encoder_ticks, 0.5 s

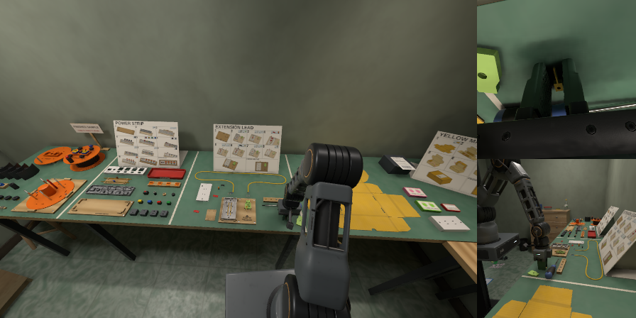R joints 15 37 121 0 22 -9, 423 -96 12, -1 0 -100, 10 100 0, 16. Torso joints 509. Base. Camera 23 162 745, 75 -4 -65, -6 -100 0
2217,2474,3423,2047,2299,1944,16,509,0,0,2048

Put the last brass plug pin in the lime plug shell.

2216,2467,3426,2047,2303,1940,0,508,0,0,2048
